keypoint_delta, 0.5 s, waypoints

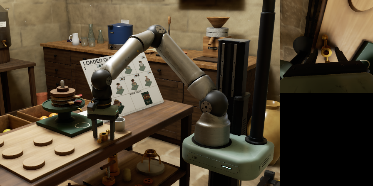R -144 521 1217, 0 100 0, -97 0 26, 58. Base. Camera 548, 0 28 96, 100 1 0

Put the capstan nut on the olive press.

R500496500466500509534500491 B500500500
